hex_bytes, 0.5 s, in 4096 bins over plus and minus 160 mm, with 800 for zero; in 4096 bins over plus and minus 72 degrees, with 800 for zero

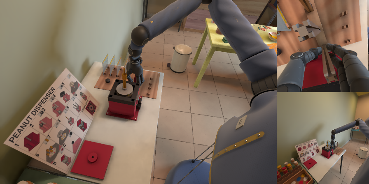R 8 722 728, 0 100 0, 83 0 -55, 4, tips 0 -13 176, 15 18 178, -15 9 177. Base. Camera 788, 4 74 67, 100 -5 0

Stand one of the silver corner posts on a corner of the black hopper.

7AB7F7559800800800FFF8007FC80C8007F0803800800800800800800
